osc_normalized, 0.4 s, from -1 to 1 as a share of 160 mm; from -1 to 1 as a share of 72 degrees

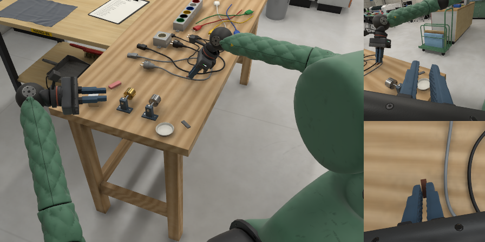R 1016 -181 57, 27 45 -85, 86 -51 0, 8. L 821 217 230, -19 -97 -13, -92 22 -32, 18. Camera -65 320 951, 66 -28 -70, -39 -92 0

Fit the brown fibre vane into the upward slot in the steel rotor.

[-0.133, 0.072, 0.197, 0.023, -0.009, 0.047, 0.90, 0.173, -0.287, -0.080, -0.050, -0.217, -0.045, 0.67]
